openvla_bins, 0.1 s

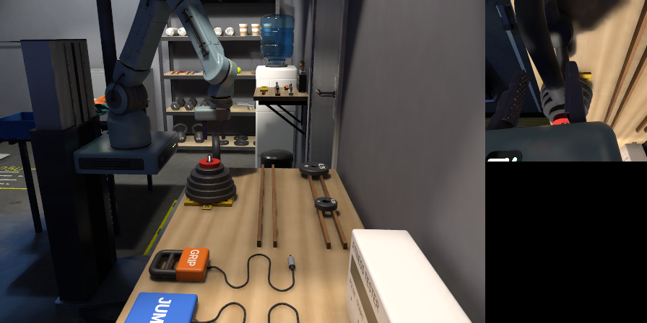R -65 -82 1183, 0 92 40, 100 -3 9, 44. Base. Camera 424, -1 -95 -31

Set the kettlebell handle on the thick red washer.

128 132 130 123 128 128 154 128 128 128
